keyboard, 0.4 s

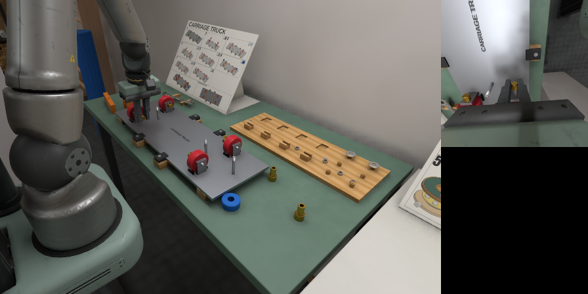R -242 389 767, -7 99 8, -77 0 -64, 14. Base. Camera 423, 1 55 84, 100 -1 0

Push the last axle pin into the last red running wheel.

> a14 w17 x6
